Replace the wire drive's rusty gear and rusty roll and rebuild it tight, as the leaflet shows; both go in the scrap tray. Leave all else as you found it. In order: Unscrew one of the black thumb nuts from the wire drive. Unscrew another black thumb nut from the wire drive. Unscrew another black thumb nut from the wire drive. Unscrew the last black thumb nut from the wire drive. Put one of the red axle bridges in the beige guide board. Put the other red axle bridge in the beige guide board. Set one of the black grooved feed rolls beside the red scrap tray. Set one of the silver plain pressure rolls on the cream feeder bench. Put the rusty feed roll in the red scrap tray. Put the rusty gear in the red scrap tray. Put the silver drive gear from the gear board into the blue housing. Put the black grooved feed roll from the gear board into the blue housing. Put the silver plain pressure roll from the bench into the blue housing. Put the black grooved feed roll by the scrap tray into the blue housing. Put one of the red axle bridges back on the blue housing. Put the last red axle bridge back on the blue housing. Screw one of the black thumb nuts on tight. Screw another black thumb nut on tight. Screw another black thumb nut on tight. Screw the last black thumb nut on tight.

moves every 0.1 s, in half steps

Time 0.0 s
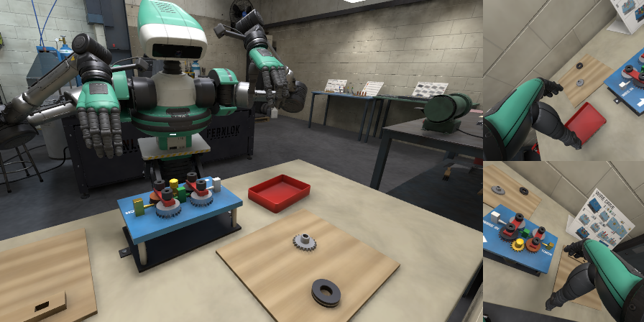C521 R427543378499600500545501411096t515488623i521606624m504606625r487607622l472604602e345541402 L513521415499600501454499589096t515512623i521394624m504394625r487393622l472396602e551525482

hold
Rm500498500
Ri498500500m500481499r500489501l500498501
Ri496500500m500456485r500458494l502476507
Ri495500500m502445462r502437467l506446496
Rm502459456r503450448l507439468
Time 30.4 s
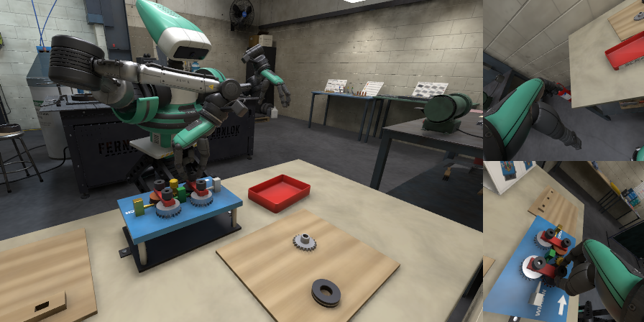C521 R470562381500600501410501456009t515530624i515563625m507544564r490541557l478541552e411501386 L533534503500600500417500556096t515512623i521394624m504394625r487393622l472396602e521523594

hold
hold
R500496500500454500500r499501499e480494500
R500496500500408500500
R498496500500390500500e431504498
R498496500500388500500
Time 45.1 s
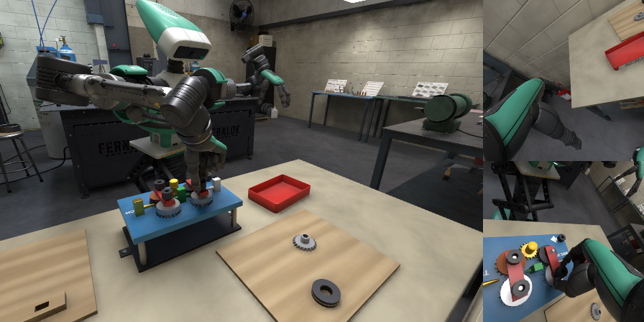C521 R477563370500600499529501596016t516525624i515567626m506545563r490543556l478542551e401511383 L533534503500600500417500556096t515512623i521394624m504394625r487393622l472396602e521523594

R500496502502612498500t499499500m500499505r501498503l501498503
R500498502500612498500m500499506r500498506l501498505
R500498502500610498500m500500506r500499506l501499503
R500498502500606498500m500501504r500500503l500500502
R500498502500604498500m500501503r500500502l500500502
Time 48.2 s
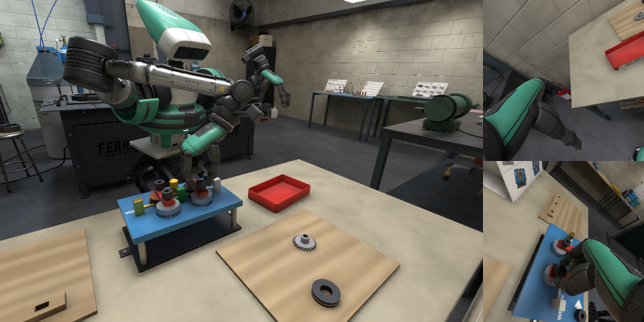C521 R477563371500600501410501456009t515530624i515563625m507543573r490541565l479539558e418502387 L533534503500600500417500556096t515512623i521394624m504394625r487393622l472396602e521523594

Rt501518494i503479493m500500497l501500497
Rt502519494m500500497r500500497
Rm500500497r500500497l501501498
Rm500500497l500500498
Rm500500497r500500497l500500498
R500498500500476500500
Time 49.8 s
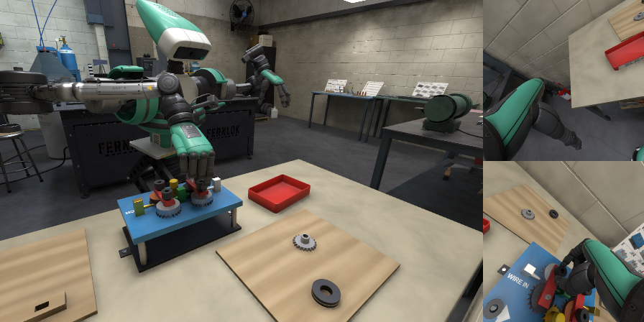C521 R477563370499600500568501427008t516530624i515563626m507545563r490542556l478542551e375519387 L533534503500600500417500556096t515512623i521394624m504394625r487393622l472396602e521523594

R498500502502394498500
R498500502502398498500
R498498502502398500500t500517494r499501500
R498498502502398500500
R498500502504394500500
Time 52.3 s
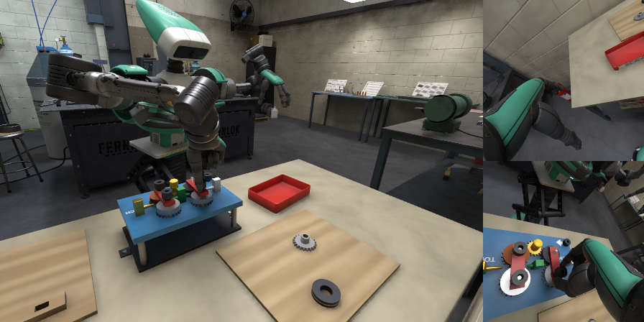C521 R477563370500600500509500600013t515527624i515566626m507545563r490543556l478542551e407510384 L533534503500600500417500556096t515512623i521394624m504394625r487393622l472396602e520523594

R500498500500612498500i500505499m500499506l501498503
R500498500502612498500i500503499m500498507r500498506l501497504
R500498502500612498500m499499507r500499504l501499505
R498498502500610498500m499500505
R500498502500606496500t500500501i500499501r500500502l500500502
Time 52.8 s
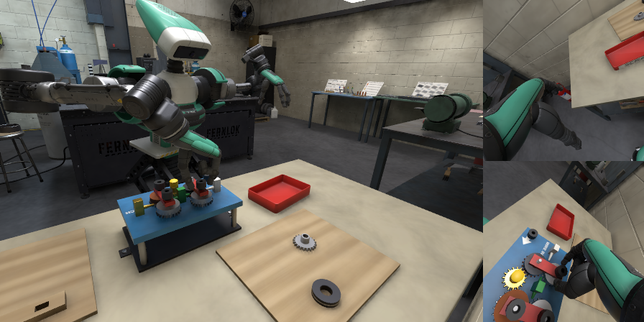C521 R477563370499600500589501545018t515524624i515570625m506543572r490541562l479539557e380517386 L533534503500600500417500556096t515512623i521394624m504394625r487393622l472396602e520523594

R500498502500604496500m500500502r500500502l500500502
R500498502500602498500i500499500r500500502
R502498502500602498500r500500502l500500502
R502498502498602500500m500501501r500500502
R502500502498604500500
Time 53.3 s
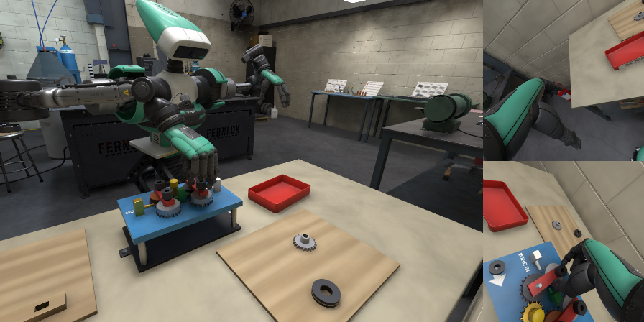C521 R477563370500600501593501462017t515524625i515570625m506543573r490541565l478539559e371522389 L533534503500600500417500556096t515512623i521394624m504394625r487393622l472396602e521523594

R502500502498606500500e547468485
R502498502498610500500
R500498500498612500500e589438482
R500500500498612502500
R500498498498612504500
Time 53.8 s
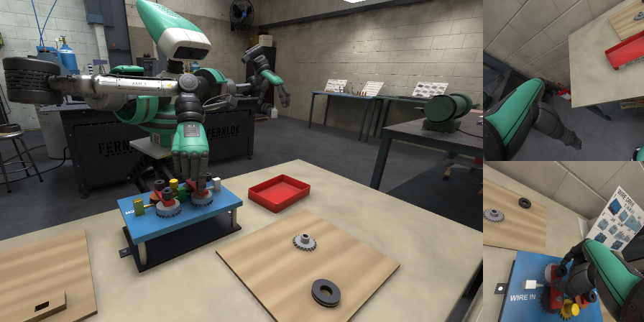C521 R477563370501600501509501400018t515524625i515570625m506544574r490541565l478539560e389510385 L533534503500600500417500555096t515512623i521394624m504394625r487393622l472396602e521523594

R502498502500610502500e611454502
R500498502500610502500
R500498500498612502500
R500500502500612504500e586484514
R500500502500586504500e560482515
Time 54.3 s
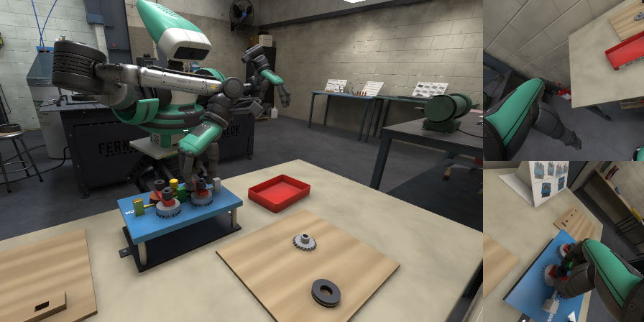C521 R477563370500600501420501441018t515524625i515570625m506544574r490541565l478539560e414503386 L533534503500600500417500556096t515512623i521394624m504394625r487393622l472396602e521523594

R500496502500542502500
hold
hold
hold
Rt500506500i500495500
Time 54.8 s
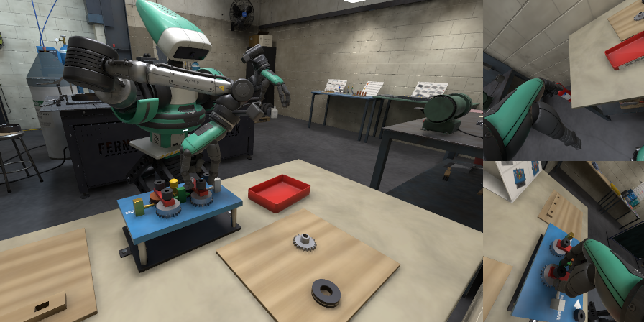C521 R477562371500600501410500457018t515524625i515570625m506544574r490541565l478539560e418502387 L533534503500600500417500556096t515512623i521394624m504394625r487393622l472396602e521523594

hold
R500500500t500506500i500495500
Rt500505500i500495500
Rt500501500i500499500
Rt501509497i501493498m500500499l501500499
Rt502516494i502486495m500500497r500500497l501500497
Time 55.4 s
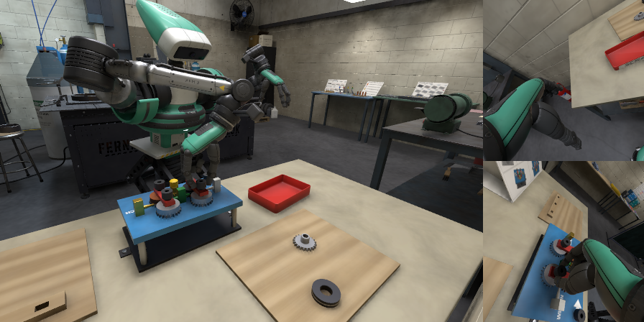C521 R477562371500600501410500456009t515530625i515564625m506544574r490541565l479539559e418502387 L533534503500600500417500556096t515512623i521394624m504394625r487393622l472396602e521523594

Rt502521492i503481493
Rt502520493m500500497r500500497
Rm500500497r500500497l501501498
Rm500500497l501501498
Rm500500497r500500497l500501498
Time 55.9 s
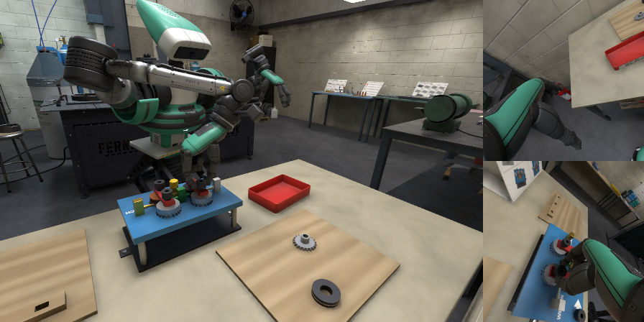C521 R477563371500600501410500456008t514531624i516563625m506544569r490541561l479540555e418502387 L533534503500600500417500556096t515512623i521394624m504394625r487393622l472396602e521523594

hold
R498498498500476500500m500500497r500501497l500500498
R498500498500432500500e457492495
R498500498500400498500t503520494m500500497r500501498l500501498
R498498498500390498500
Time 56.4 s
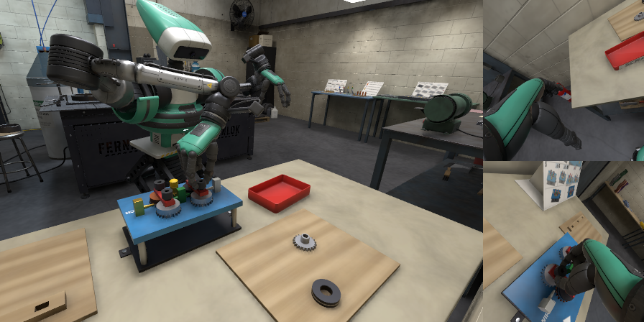C521 R477563371500600501445501417008t515531624i516563625m507544565r490542557l478541552e410501386 L533534503500600500417500556096t515512623i521394624m504394625r487393622l472396602e521523594

R498500498500390500500e405518493
R500500500500388500500t502521493m500501498r500501499l500501499
R500500500500388500500
R500500500500388498500
R500500500500388498500
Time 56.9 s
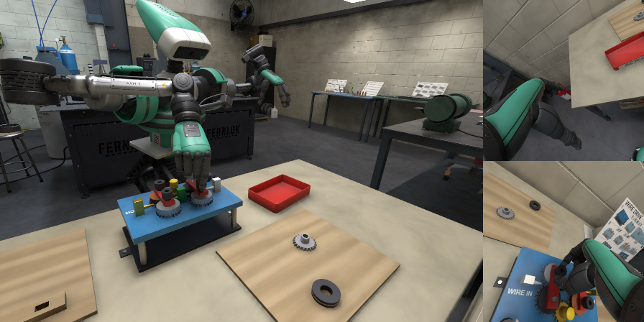C521 R477563370499600501543501410008t516531624i515564625m507545562r490543556l478542551e384512386 L533534503500600500417500556096t515512623i521394624m504394625r487393622l472396602e521523594

R500500500500388500500
R500500502500390500500
R500500502502394498500t500519494
R500500500502396498500
R500500500502398498500
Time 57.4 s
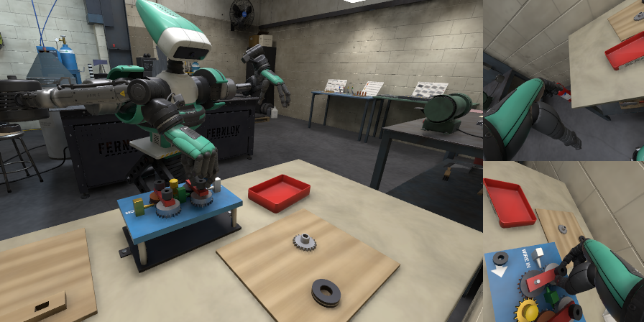C521 R477563370500600500599500486008t515532624i515564625m507545562r490543556l478542551e371522389 L533534503500600500417500555096t515512623i521394624m504394625r487393622l472396602e521523594

R500500500502398500500
R500500502500392500500
R500500502500388500500
R500498502502388500500
R500498502502388500500e599472483
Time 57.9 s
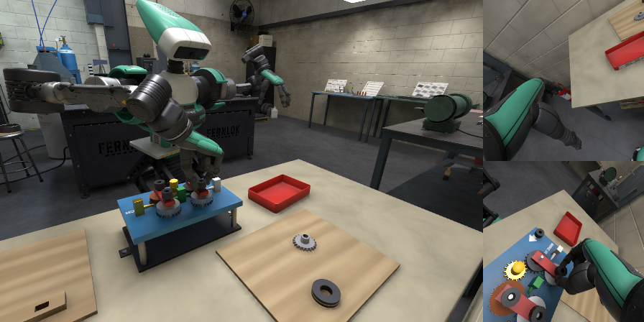C521 R477562370500600500574500568008t514532624i515564625m507545562r490543556l478542551e386516384 L533534503500600500417500555096t515512623i521394624m504394625r487393622l472396602e521523594

R500500502500386498500
R498500502500386498500e608482494
R498498502500388500500
R498500502498388502500e598480511
R498500502498388502500
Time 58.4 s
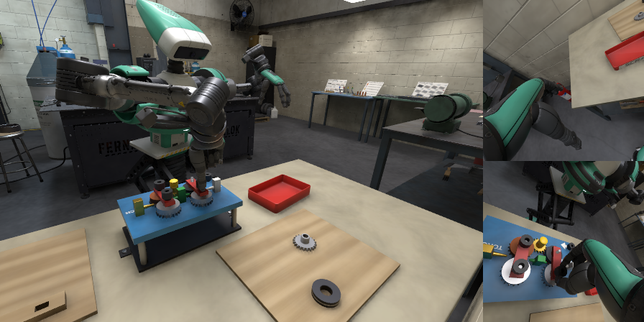C521 R477562370502600501469500595008t514531624i515564625m507545562r490543556l478542551e413511384 L534534503500600500417500556096t515512623i521394624m504394625r487393622l472396602e521523594

R498498502498398502500e567472521 Le500500500
R498500500498438502500
hold
R496500498498496500500
hold
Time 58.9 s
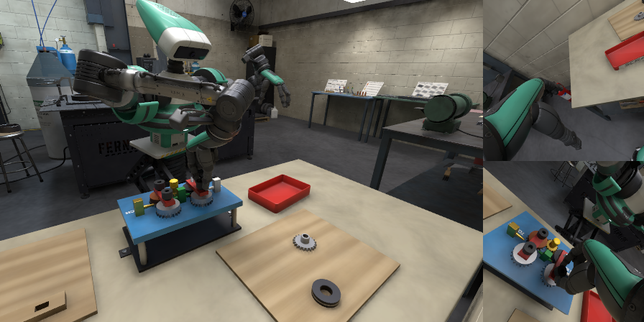C521 R477562370501600502436500577008t515531625i516563625m507545562r490543556l478542551e422508387 L533534503500600500417500556096t515512623i521394624m504394625r487393622l472396602e521523594

hold
R498500500498508502500t502514495i502487496
R498500500498522502500t500504499i500496499
R498500498498556500500t500499500i500501500e471498493 Le500500502
R498500498500590498500t500499500i500501500
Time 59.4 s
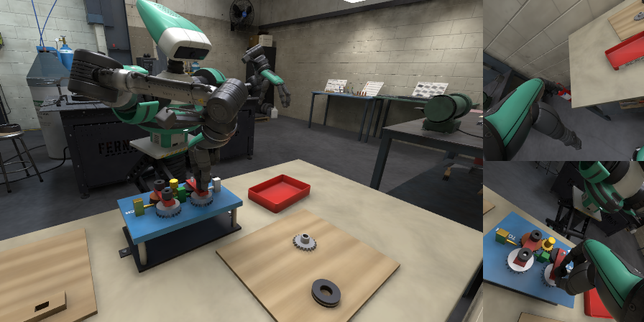C521 R477562370501600501452500588010t514529625i515564625m507545562r490543556l478542551e420508386 L534534503500600500417500556096t515512623i521394624m504394625r487393622l472396602e521523594

R498500498500608498500t501499500i500502500
R496498498500612500500t501498500i500502500
R498498500500612500500t501497500i500504500
R500496500500612498500
R500498500500612498500t500497500m500499502r500499502l500499501
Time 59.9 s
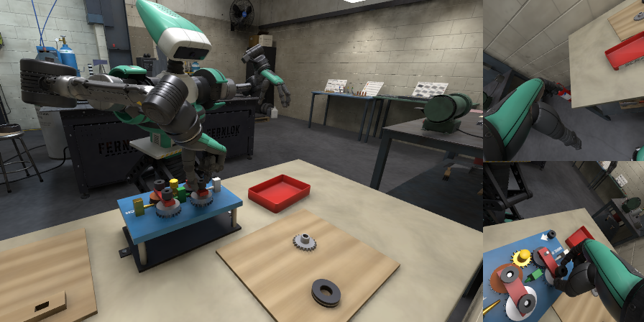C521 R477562370500600500556500583017t515526625i515569625m507545562r490543556l478542551e396512383 L533534503500600500417500556096t515512623i521394624m504394625r487393622l472396602e521523594

R498498500500612498500i500499500m500499507l501498503
R498498500500610498500i500499500m500498507r500498506l501498506
R500498502498608496500i500500501m500499507r500499504l500499504
R502498502498606496500m500500502
R502496502500604498500m500500502r500500502l500500502
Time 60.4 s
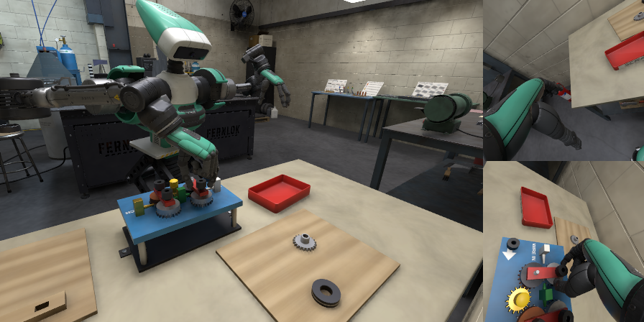C521 R477563370499600500600501499017t515524625i515569626m507543571r490541562l478540556e373520388 L533534503500600500417500556096t515512623i521394624m504394625r487393622l472396602e521523594

R502496502500602498500m500500502
R502496500498600498500r500500502
R502498500498602498500m500500502r500500502l501500501
R502498500498608500500m500501502r500500502e545466485
R502498502498612500500r500500502
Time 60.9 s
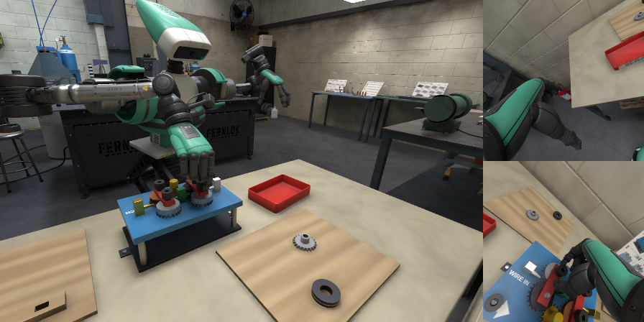C521 R477563370500600502557502418017t515524625i515569626m507543574r490540565l479540559e375519387 L533534503500600500417500556096t515512623i521394624m504394625r487393622l472396602e521523594

R502496500496612500500l500499501e586440480
R502498500498612502500
R502496500498612502500e610444494
R500500502498610502500e607452502
R500498500498610502500
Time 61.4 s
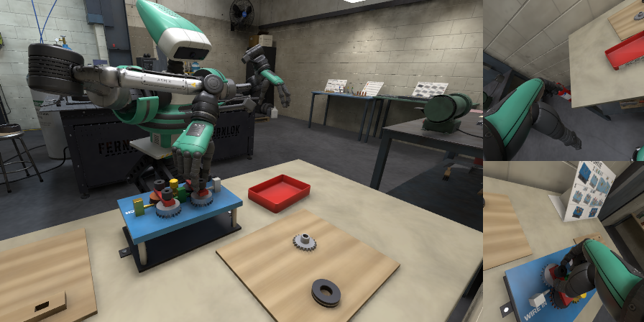C521 R477563370500600502469502405017t515524625i515569626m507544574r490540566l479539560e400505385 L533534503500600500417500555096t515512623i521394624m504394625r487393622l472396602e521523594

R500496500500612502500e594482510
R500498500500612502500e584488513
R500498500500586502500e562482515
R502498502500542502500
hold
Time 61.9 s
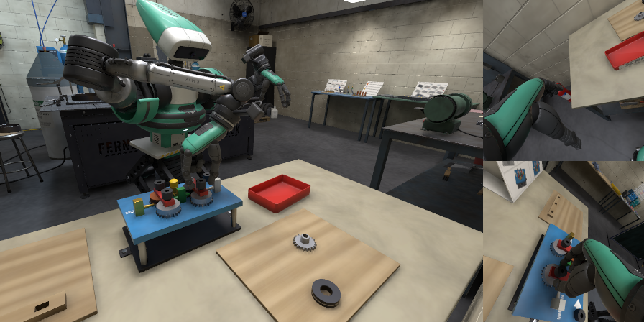C521 R477562371500600502410501457017t515524625i515569626m507544574r490540566l479539560e418501388 L534534503500600500417500556096t515512623i521394624m504394625r487393622l472396602e521523594

R498500500
hold
R500500500500500500500
Rt501504500i500495500
Rt500506500i500493500
Rt500506500i500493500
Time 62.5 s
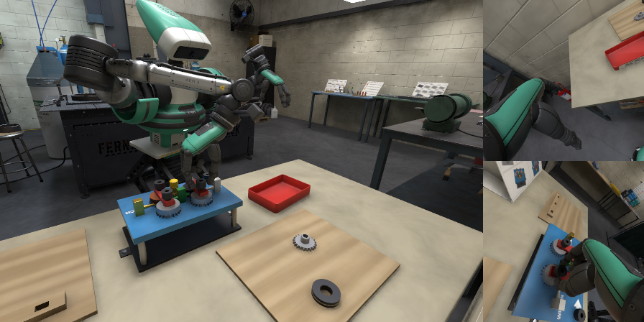C521 R477562371500600502410501457013t515527625i515566626m507544574r490540566l479539560e418501388 L533534503500600500417500556096t515512623i521394624m504394625r487393622l472396602e521523594

Rt500505500i500497499
Rt501503499i501493498
Rt501511497i502486496m500500498r500500498l500501498
Rt502518494i503479493m500500497r500500497l501500497
Rt502520493i504477492m500500497l501500497
R500498500m500500497r500500497l501501497
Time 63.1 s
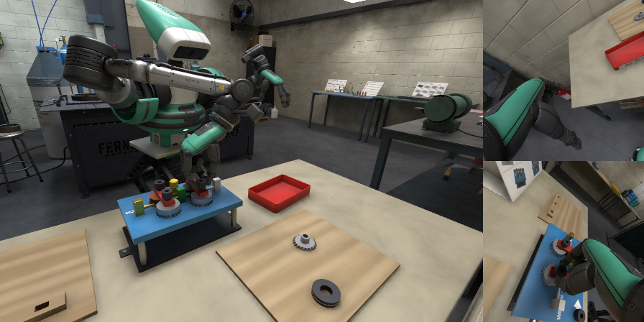C521 R477562371500600502410501456009t515530624i515563626m507544572r490540564l479539557e418501388 L533534503500600500417500556096t515512623i521394624m504394625r487393622l472396602e521523594

Rm500500497r500500497l501500498
Rm500500497l500500498
Rm500500497r500500497l500500498
hold
R500498500500492500500m500500497r500501497l500501498
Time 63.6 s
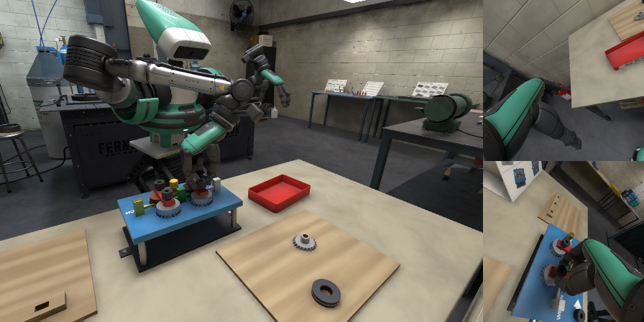C521 R477562371500600502410500457008t515530624i517563626m507544567r491540559l479540554e418501388 L533534503500600500417500556096t515512623i521394624m504394625r487393622l472396602e521523594

R500498498500454500500
R500498498500414498500t503520494m500500497r499501498l500501498
R500498498500394498500e423496493
R500498500500388500500
R500498500500388500500t504521493m500501499r500501499l500501499
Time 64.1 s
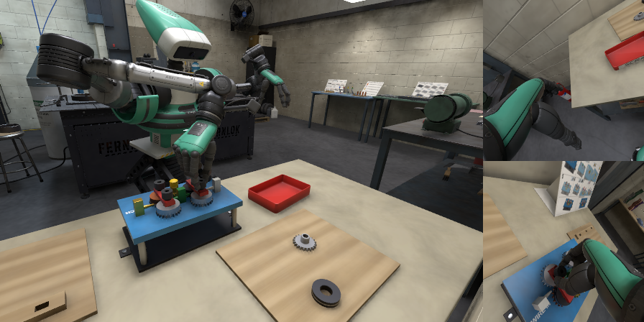C521 R477562370499600501463501407009t515530624i517562626m507544564r490541557l479541551e403502386 L533534503500600500417500556096t515512623i521394624m504394625r487393622l472396602e521523594

R500498502500388498500
R500498502500388498500
R500498502500388500500
R500498502500388500500
R500498502500388498500
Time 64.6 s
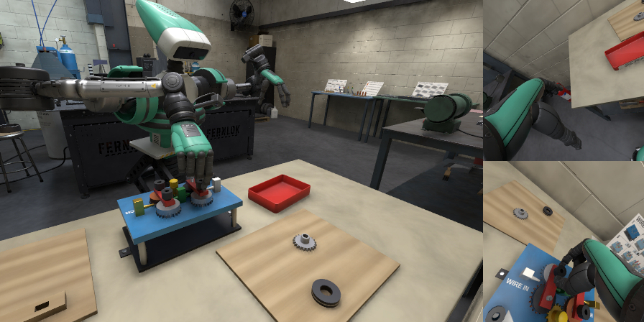C521 R477562370499600500561501420009t516530624i517563626m507545563r490542556l478542551e377517387 L533534503500600500417500556096t515512623i521394624m504394625r487393622l472396602e521523594

R500498502502392498500
R500498504502396500500
R498498504502398500500
R498496502502398500500
R498496502502396500500
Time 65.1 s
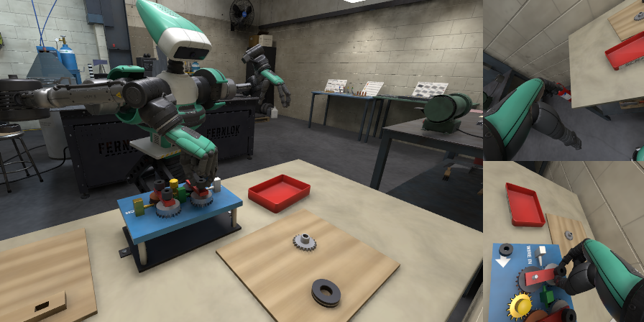C521 R477562370500600499600500504009t517530624i517563626m507545563r490542556l478542551e373521388 L534534503500600500417500555096t515512623i521394624m504394625r487393622l472396602e521523594

R498496504502390500500
R498496504504388502500
R498496502504386502500e598468479
R498496502502386502500
R496496502500388502500e612478491
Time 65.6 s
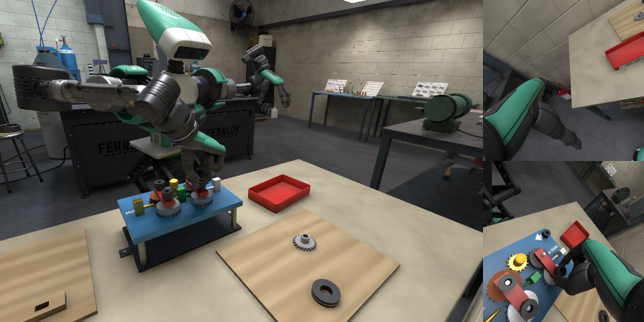C521 R477562370501600500549500587008t517531624i517563626m507545563r490542556l478542551e394514383 L534534503500600500417500556096t515512623i521394624m504394625r487393622l472396602e521523594

R496496502500388502500
R498496500500386502500e606482508
R498496500500386502500e596478515
R498494500500388502500e579472523
R498488500500418502500e553462522 Le498498504
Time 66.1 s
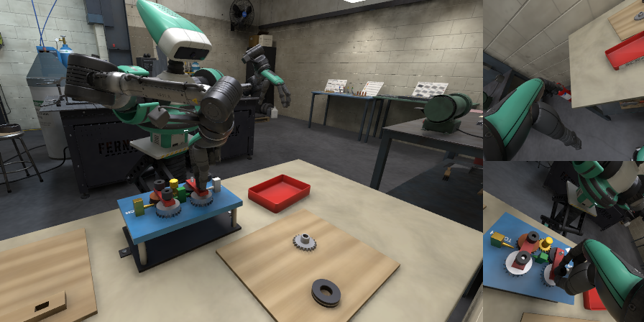C521 R477562370502600501459500591008t516531624i517563626m507545563r490542556l478542551e419509386 L534534503500600500417500555096t515512623i521394624m504394625r487393622l472396602e521523594

R498480500500462502500e528460519
R498476500498490500500e511466513
R500476500e505474509
R500480500e503480508
hold
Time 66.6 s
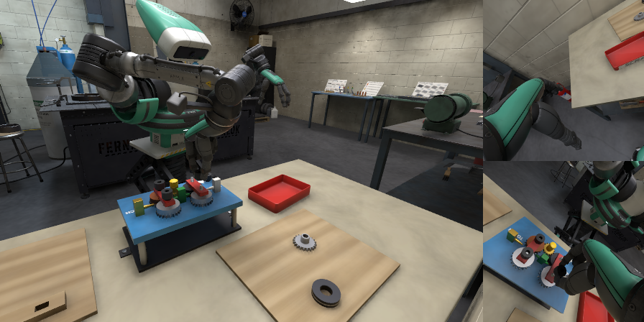C521 R477556370501600501436500577008t517531624i517563626m507545563r490542556l478542551e423500389 L533534503500600500417500556096t515512623i521394624m504394625r487393622l472396602e521523594

R500498502
hold
hold
R506500501500526500500t503519494r500501500e493514493
R516500502500566500500e478534482
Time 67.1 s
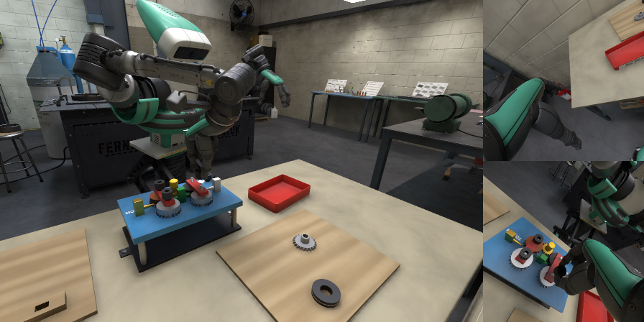C521 R478556371501600501441500581008t517531624i517563626m507545563r490542556l478542551e423501389 L533534503500600500417500556096t515512623i521394624m504394625r487393622l472396602e521523594

R521500504500592500500
R523500504500600500500
R523496505502600498500e432516484
R523496505502600498500e420524485
R523498505500602498500
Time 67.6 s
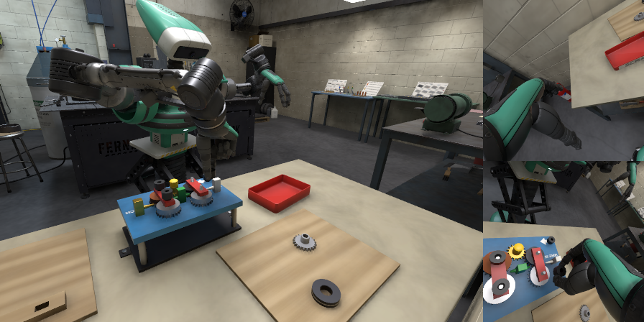C521 R483556371500600500516500599009t518530624i517563626m507545563r490543556l478542551e409507384 L534534503500600500417500556096t515512623i521394624m504394625r487393622l472396602e521522594

R523500505500602498500
R525498505500602498500
R525498505500600498500e430506506
R523500505500600498500e441502509
R521504506500598498500t500519493e453498509
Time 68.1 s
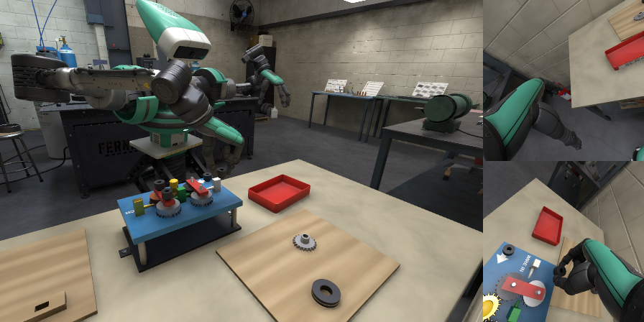C521 R490556372499600500593501538009t518530624i517563626m507545563r490543556l478542551e390510385 L533534503500600500417500556096t515512623i521394624m504394625r487393622l472396602e521523594

R521512506498584496500e472502505
R523520505498562496500e490504501
R519540506500538498500e502518496
R510560503
R504560500
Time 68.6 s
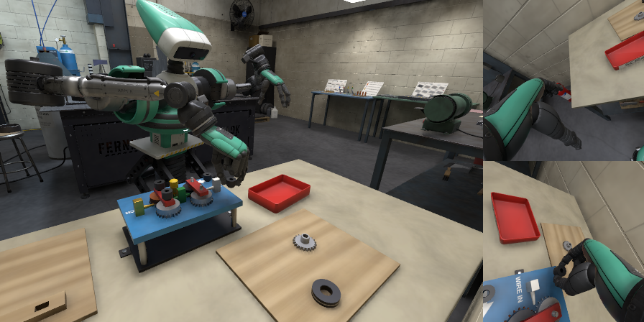C521 R495565373500600501599500490009t518530624i517563626m507545563r490543556l478542551e387513385 L533534503500600500417500555096t515512623i521394624m504394625r487393622l472396602e521523594

R500546500
R500526502
R500510502
R500502500
hold
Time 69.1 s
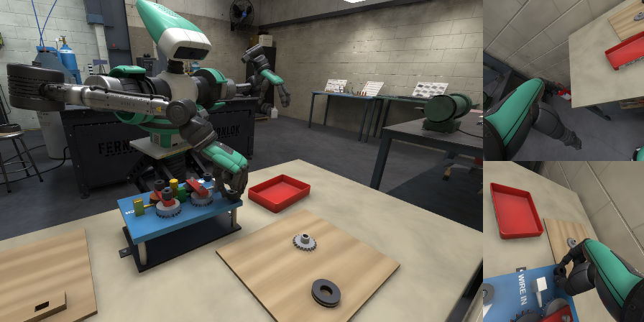C521 R495571373500600500599500490009t517530624i517562626m507545563r490543556l478542551e388514384 L533534503500600500417500556096t515512623i521394624m504394625r487393622l472396602e521523594

hold
R500500500t500510498i500489497
Rt500501500i500500501
R500498500t500499500i500501500
Rt500499500i501501500
